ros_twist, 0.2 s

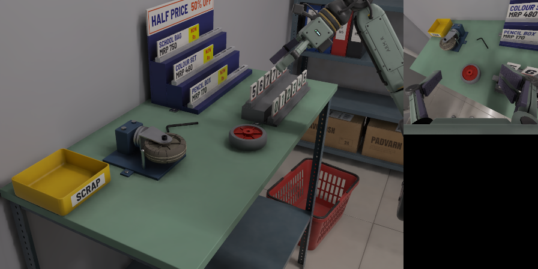R 469 -424 197, 71 17 -68, -2 -96 -26, 113. Base. Camera 563 601 559, 8 -87 -48, -100 -9 0

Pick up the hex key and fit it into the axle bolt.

twist: {linear: {x: 0.109, y: -0.020, z: -0.044}, angular: {x: -0.25, y: 0.38, z: 0.25}}
gripper: {position: 0.073}
cmd_vel: {linear: {x: 0.000, y: 0.000}, angular: {z: 0.00}}
